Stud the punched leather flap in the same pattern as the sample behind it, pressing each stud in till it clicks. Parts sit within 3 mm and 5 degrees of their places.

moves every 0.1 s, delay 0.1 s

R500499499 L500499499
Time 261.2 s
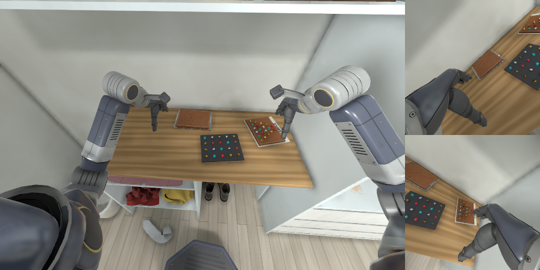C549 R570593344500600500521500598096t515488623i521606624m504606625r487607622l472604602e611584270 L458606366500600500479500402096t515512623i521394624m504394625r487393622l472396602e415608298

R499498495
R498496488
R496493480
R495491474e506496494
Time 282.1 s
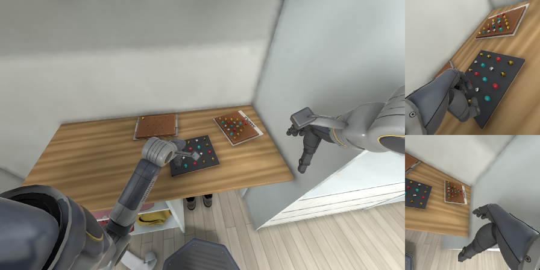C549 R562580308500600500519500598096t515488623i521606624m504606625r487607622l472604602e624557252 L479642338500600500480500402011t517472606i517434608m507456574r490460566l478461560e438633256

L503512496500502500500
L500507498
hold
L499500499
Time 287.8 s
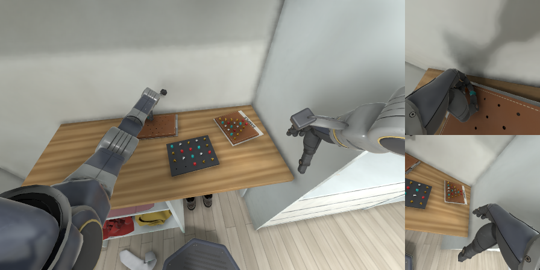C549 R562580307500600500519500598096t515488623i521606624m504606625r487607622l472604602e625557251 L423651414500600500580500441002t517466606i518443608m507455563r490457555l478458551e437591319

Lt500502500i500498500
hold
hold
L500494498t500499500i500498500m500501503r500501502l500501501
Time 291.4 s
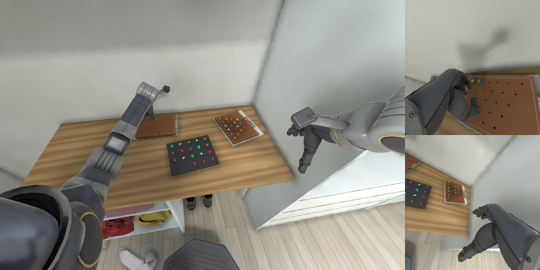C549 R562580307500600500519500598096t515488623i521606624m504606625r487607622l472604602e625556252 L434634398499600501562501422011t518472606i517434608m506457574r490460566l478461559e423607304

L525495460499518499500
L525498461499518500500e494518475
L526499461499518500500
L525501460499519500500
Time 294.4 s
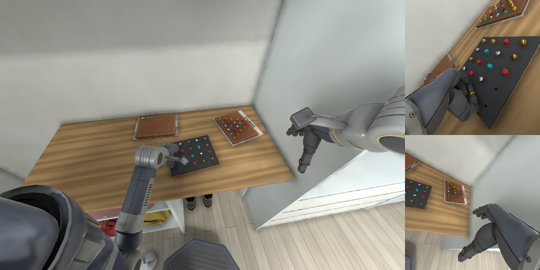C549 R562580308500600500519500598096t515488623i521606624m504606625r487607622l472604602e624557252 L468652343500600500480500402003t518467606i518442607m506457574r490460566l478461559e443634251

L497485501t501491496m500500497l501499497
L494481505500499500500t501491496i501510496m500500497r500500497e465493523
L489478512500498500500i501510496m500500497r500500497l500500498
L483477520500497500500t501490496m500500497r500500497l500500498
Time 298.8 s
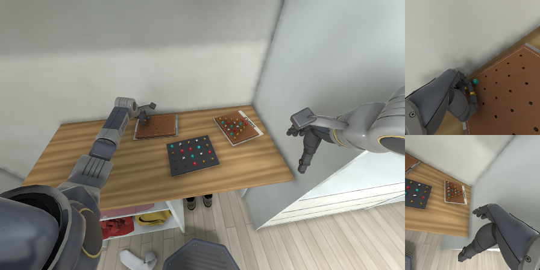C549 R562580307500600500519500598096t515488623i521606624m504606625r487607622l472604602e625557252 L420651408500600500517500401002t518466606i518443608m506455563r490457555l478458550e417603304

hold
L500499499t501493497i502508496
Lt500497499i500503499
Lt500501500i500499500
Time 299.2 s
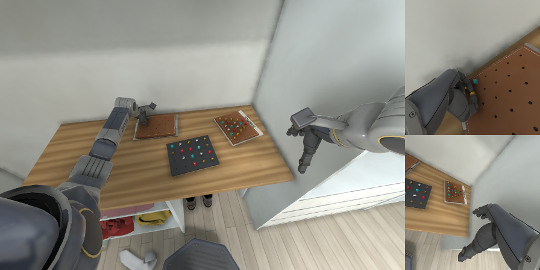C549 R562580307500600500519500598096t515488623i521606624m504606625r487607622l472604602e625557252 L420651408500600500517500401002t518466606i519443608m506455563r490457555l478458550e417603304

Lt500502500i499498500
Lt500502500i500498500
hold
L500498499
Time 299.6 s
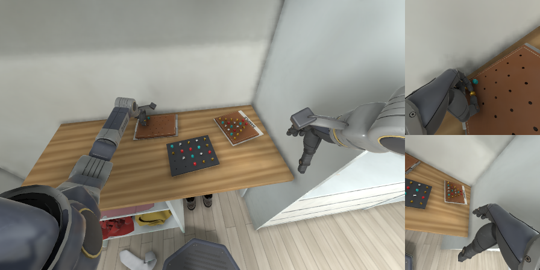C549 R562580307500600500519500598096t515488623i521606624m504606625r487607622l472604602e625557252 L420651408500600500517500401005t517468606i518441608m506455563r490457555l478458550e417603304

L500495499t500499500
L500491499t500496500i500504500m500501511r500503511l501503509
L500490498t500495500i500505500
L500491498i501505500
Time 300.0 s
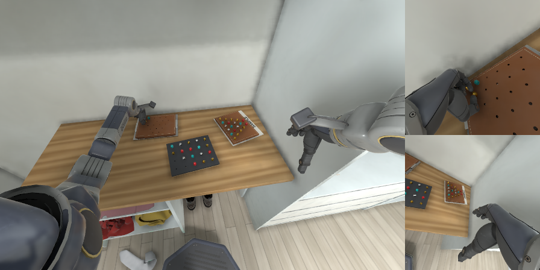C549 R562580307500600500519500598096t515488623i521606624m504606625r487607622l472604602e625557252 L420648407500600500517500402000t517465606i518443608m506457571r490460564l479461557e417603304

L500495498t500497500i501505500
Li501504500
Lt500498500
L500501499t500497500
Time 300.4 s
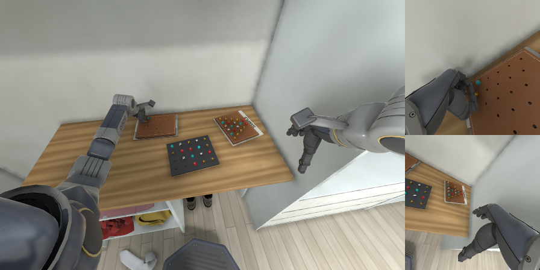C549 R562580307500600500519500598096t515488623i521606624m504606625r487607622l472604602e625557252 L420647407500600500517500402000t518462607i520448608m506456574r490460566l479461559e417603304

L500502499t500496500
L500503499t500495499
L500506498t501493495i501508495m500500499r500500499l500500499e499499500
L500511497t501497497i501505497m500500497r500500497l501500497
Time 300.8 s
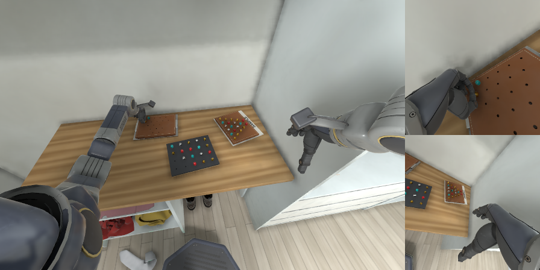C549 R562580307500600500519500598096t515488623i521606624m504606625r487607622l472604602e625557252 L420648408500600500517500401000t517460606i520449607m506456574r490460566l479461559e416603304

L499515496i500505498
L499520495m500500497r500500497l500499498
L498525494
L498528493m499500500
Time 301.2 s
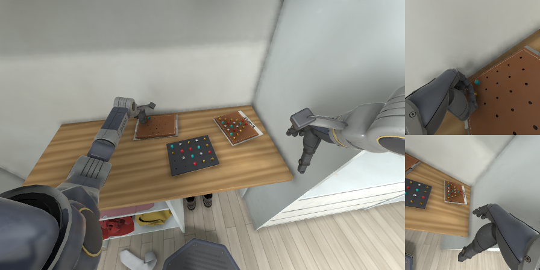C548 R562580308499600501519500598096t515488623i521606624m504606625r487607622l472604602e624557253 L419649409500600503517503401000t517461604i520450605m506456570r490460562l479460556e416604304

L498528493m500500501r500500501l500500501
hold
hold
L499516495i500504502
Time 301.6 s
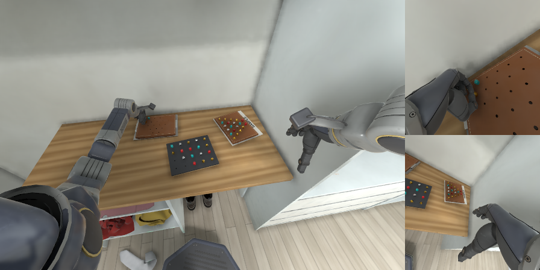C548 R562580308499600501519500598096t515488623i521606624m504606625r487607622l472604602e624557254 L419649409500600503517503401000t517461603i520449604m506456571r490460563l478460557e416604305

L500506497t501499502i500499503m500500501
L500498498t500506502i498491503m500500502r500500502l500500502
L501491498t500510503i498486503
L503483496t500510503i498485503m500500502r500500502
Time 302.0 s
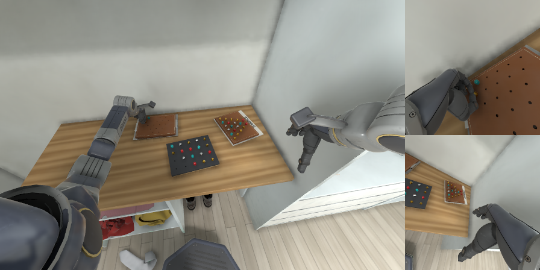C549 R562580308500600500519500598096t515488623i521606624m504606625r487607622l472604602e625557252 L420648407500600499517499401000t517464605i519445606m507456572r490460564l478461558e417603303

L506477493500501500500t500506501i499492501m500500502
L513476485500503500500
L521477478500504500500t500500499i500500499e492506489
L528481470500506500500i500501500
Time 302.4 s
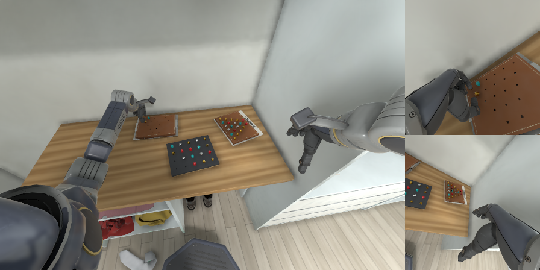C549 R562580307500600500519500598096t515488623i521606624m504606625r487607622l472604602e625557252 L425639403500600500514500401012t517472607i517434608m507456574r490460566l478460559e415603302

L534484465500507499500
L537488462499508500500
L538492461499508500500
L539495461500508500500
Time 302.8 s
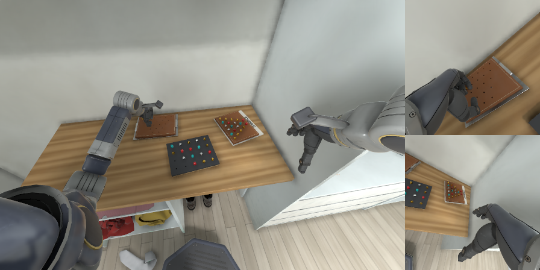C549 R562580307500600500519500598096t515488623i521606624m504606625r487607622l472604602e625556252 L441632385500600500502500400011t517472606i518435608m507456574r490460566l478460559e414612292

L538498460499508500500e505514484
L538501460499508499500e506513485
L538504461499508499500e509514484
L538507461499508500500e512515484
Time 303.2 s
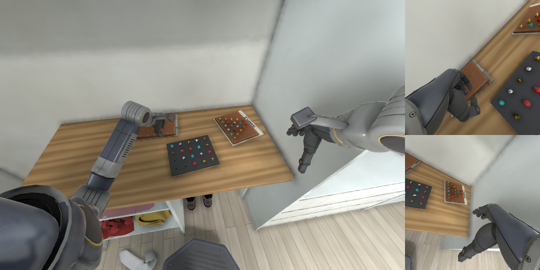C549 R562580307500600500519500598096t515488623i521606624m504606625r487607622l472604602e625557252 L458632368500600500490500400011t517472606i518435608m507456574r490460566l478460559e417619284

L538509462500508500500e513515482
L535513464500507500500
L531516467499507500500
L525520474499506500500
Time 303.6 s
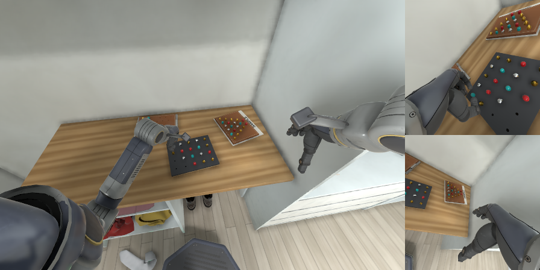C549 R562580307500600500519500598096t515488623i521606624m504606625r487607622l472604602e624557252 L473638352500600500479500402011t517472606i518435608m507456574r490460566l478460559e423626275

L518521482500504500500
L509518489
L503514495
L500508498
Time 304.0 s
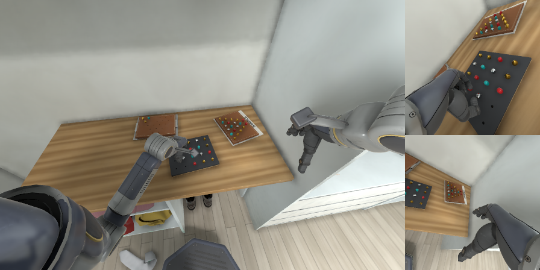C549 R562580308500600500519500598096t515488623i521606624m504606625r487607622l472604602e624557252 L478645347500600500476500403011t517472606i518435608m507456574r490460566l478460559e428630267

L500502499
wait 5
L499500499
hold
hold
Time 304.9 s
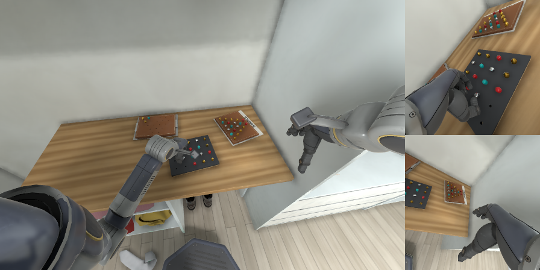C549 R562580308500600500519500598096t515488623i521606624m504606625r487607622l472604602e624557252 L478646346500600500476500403011t517472606i518435608m507456574r490460566l478460559e429630266

hold
L499508499
L499515499t500496500i500505500
L499513499t500495500e503502492
L499508499i501506500e500500496
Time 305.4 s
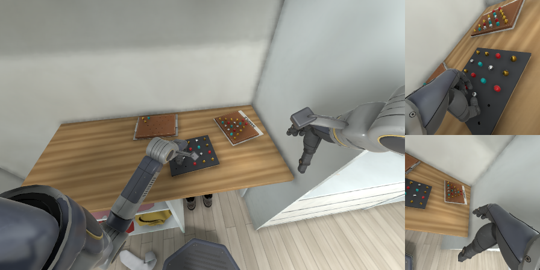C549 R562580308500600500519500598096t515488623i521606624m504606625r487607622l472604602e624557252 L478651346500600500476500403008t517470606i518437608m507456574r490460566l478460559e431631262

L499504499i501506500e501500498
Lt500499500i501505500e501500500
Lt500502499i500501499
L500501499t501497497i501504497m500500498r500500498l501500499
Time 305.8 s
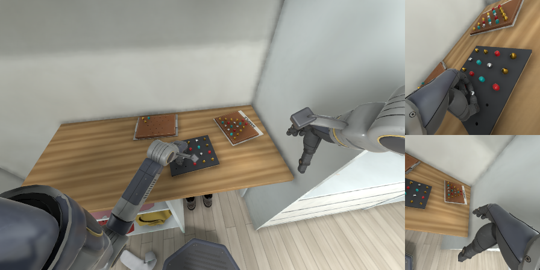C549 R562580308500600500519500598096t515488623i521606624m504606625r487607622l472604602e624557252 L478652347500600500476500403003t517467607i519442608m507456574r490460566l478460559e431632261

L500497499t501492496i501507496m500500497r500500497l501500497
L499491499t501490496i501508496m500500497
L498485501500499500500i501508497m500500497r500500497l500500498
L495481505500497500500t500496499i501506498m500500497r500500497l500500498
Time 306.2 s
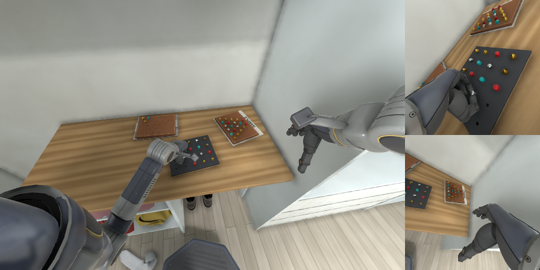C549 R562580308500600500519500598096t515488623i521606624m504606625r487607622l472604602e624557252 L478649347500600500476500403001t518466605i519443607m507456571r490460563l479460556e429631264

L490478513500494500500t500497499i501505498m500500497l500499498
L484477522500490500500m500500497r500500497l501499498
L478479529500486499500m500500497l500499498
L475482534500483499500m500500497r500499497l500499498
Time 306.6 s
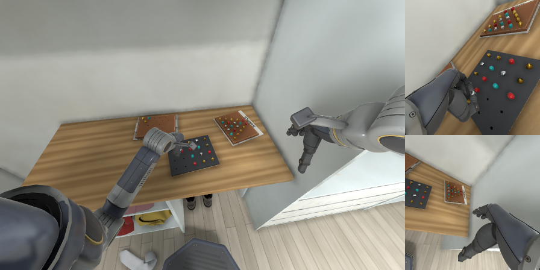C549 R562580308500600500519500598096t515488623i521606624m504606625r487607622l472604602e624557252 L473640354500600500488500401001t518466606i519443608m507456567r491460559l479459554e424625278

L474486536500482500500
L474489536501482500500m500499497l500499498e494482530
L473491536501482500500r499499499e495482527
L473494536500482500500t500496498e499482526
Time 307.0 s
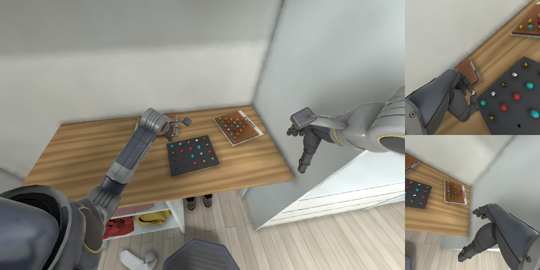C549 R562580307500600500519500598096t515488623i521606624m504606625r487607622l472604602e624557252 L463635369501600500512499401001t518466606i519443608m507456564r491459557l478458552e422619288

L473496536500482501500t500495498i501506497r499499499
L473498536501482501500t500494497i501507496r500498499
L474500536501483500500t501493496i502508495
L473501536501483500500t501492496i502509495
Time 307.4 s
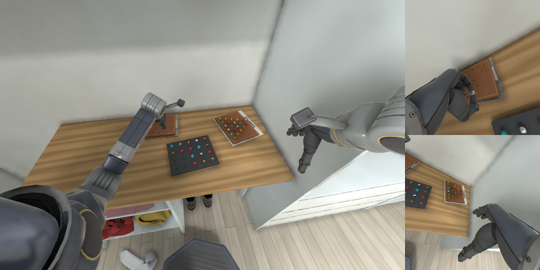C549 R562580307500600500519500598096t515488623i521606624m504606625r487607622l472604602e625557252 L450633388501600499542499409002t518466606i518443608m507455563r490457556l478458551e424609302

L473503536501482501500t501491495i502510494
L474506535501482501500
L475511534501483500500
L476514532501484500500
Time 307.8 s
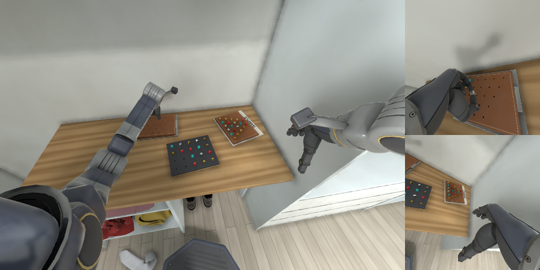C549 R562580307500600500519500598096t515488623i521606624m504606625r487607622l472604602e625557252 L440635402500600499563499422002t518466606i519443608m507455563r490457556l478458551e428602310

L481517525501487501500
L486519518501491501500
L492517509501495500500
L496513502
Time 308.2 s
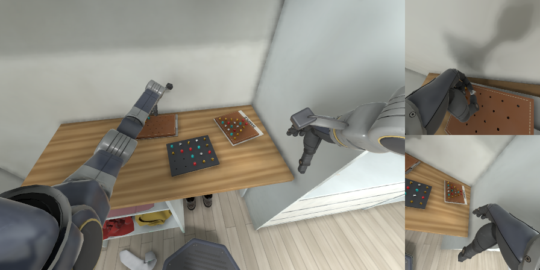C549 R562580307500600500519500598096t515488623i521606624m504606625r487607622l472604602e625557251 L432643414501600500577499436002t518466606i519443608m507455563r490457556l478458551e437591319

L498507499t501493497i502509495
Lt500496498i501506497
Lt500497499i501505498
hold
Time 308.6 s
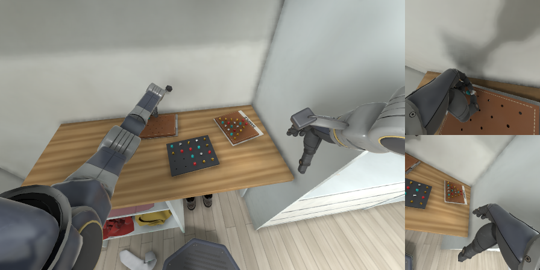C549 R562580307500600500519500598096t515488623i521606624m504606625r487607622l472604602e625557252 L431646416501600500578500437002t518466606i519443608m507455563r490457556l478458551e438590320

Li501505497
hold
hold
L500504498
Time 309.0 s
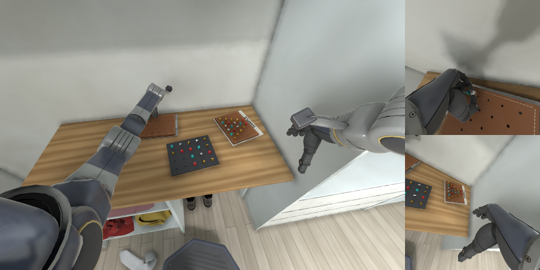C549 R562580307500600500519500598096t515488623i521606624m504606625r487607622l472604602e625557252 L431646415501600500578500437002t518466606i519443608m507455563r490457556l478458551e438590320

L501508497
L501508497
L500505498
L499504499
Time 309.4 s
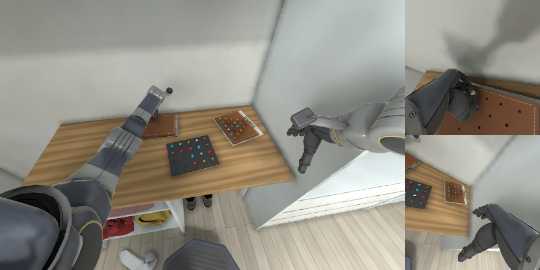C549 R562580307500600500519500598096t515488623i521606624m504606625r487607622l472604602e625557252 L431649415501600500578500437002t518466606i519443608m507455563r490457556l478458551e439591319

L500503499
hold
L500499499
hold
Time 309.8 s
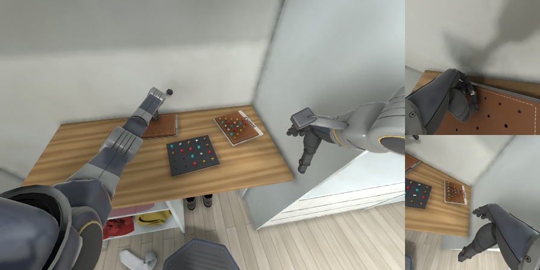C549 R562580307500600500519500598096t515488623i521606624m504606625r487607622l472604602e625557252 L431651415501600500578500437002t518466606i519443608m507455563r490457556l478458551e440591320

hold
Lt500498499i500502499
Lt501500500i500501500
Lt500502500i500499500
Lt500503500i500498500
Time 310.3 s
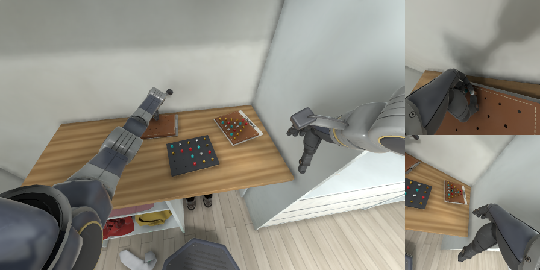C549 R562580307500600500519500598096t515488623i521606624m504606625r487607622l472604602e625557252 L431651415501600500578500437003t518467607i519442608m507455563r490457556l478458551e440591320

hold
hold
L500497498t500499500i500498500m500501503r500501502l500501501
L500493498m500501506r500502505l501503503
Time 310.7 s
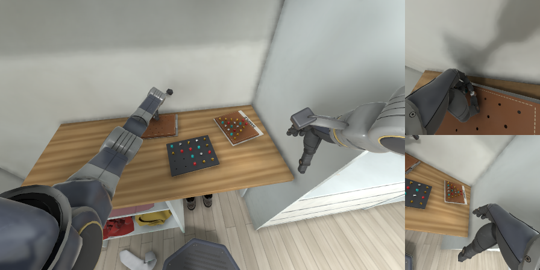C549 R562580307500600500519500598096t515488623i521606624m504606625r487607622l472604602e625557251 L431651415501600500578500437006t518469606i519441608m507455563r490457556l478458551e440591320

L500490498t500495500i500505500m499501511r500503510l501503509
L501490498500500501500t500495500i500505500
L501494499i500505500m500500505
Lt500497500i500505500
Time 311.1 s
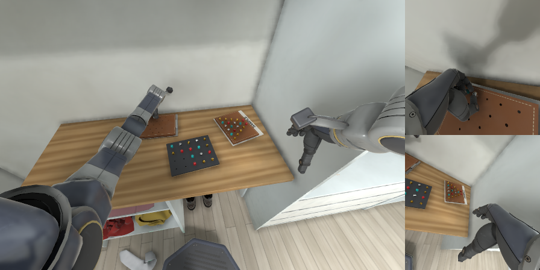C549 R562580307500600500519500598096t515488623i521606624m504606625r487607622l472604602e625557252 L431647415500600500578501437000t518465607i519444608m506457574r490460566l479461559e439591320

Li501505500
L500500498t500498500i501504499
L500501498t500497500i500502499
L500502498t500496500
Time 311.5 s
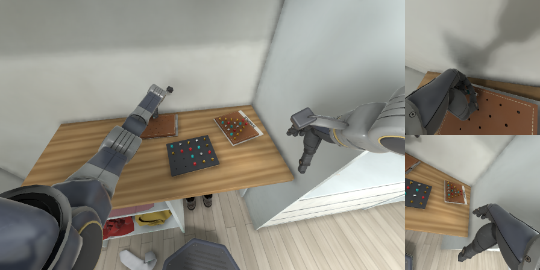C549 R562580307500600500519500598096t515488623i521606624m504606625r487607622l472604602e625557251 L432647415500600500578500437000t518462607i519448608m506457574r490460566l479461560e439591320

L500505498t500495500
L500508497t500498498i500502498m500500499r500500499l500500499
L499514495t502487491i503513491m500500498r500500498l500499498
L498519495t505477481i506523481m500500497r500500497l501500497
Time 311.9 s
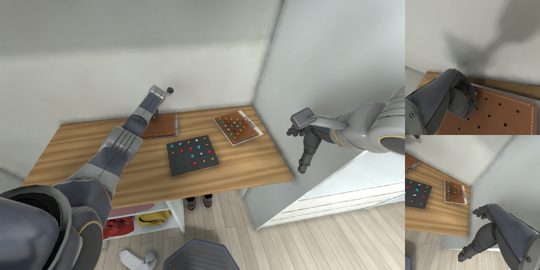C549 R562580307500600500519500598096t515488623i521606624m504606625r487607622l472604602e624557252 L432648416499600501578501437000t517460606i519448607m507457574r490460566l479461559e439591320

L497523494t506471476i507527476m500500497r500500497l501500497
L497528492m500500497r500500497l501500497
L496530492i507527478m500500497r500500497
L496530493496499499500t506473478m500500497r500500497l500500498
